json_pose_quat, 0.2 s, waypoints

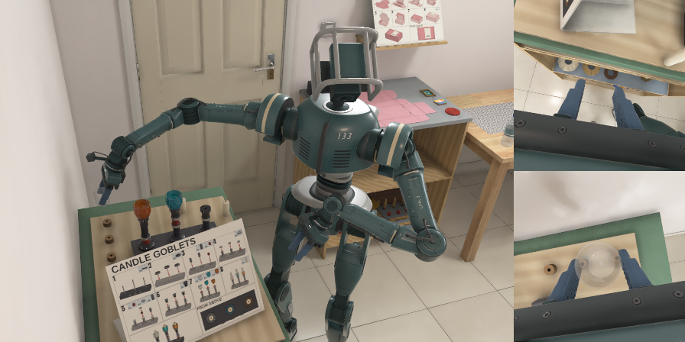R 455 -681 1019, 32 -32 -89, -69 -72 1, 56. L 345 15 975, 39 -40 -83, -71 -71 1, 42. Base. Camera 1506 424 2115, -75 -36 -56, -45 89 3
{"right": {"position": [0.455, -0.681, 1.019], "rotation": [0.092, 0.904, -0.361, 0.212], "gripper": 0.056}, "left": {"position": [0.345, 0.015, 0.975], "rotation": [0.116, 0.884, -0.366, 0.267], "gripper": 0.042}, "base": [0.000, 0.000, 0.000]}

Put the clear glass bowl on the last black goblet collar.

{"right": {"position": [0.455, -0.681, 1.018], "rotation": [0.092, 0.903, -0.361, 0.212], "gripper": 0.051}, "base": [-0.001, -0.001, -0.008]}
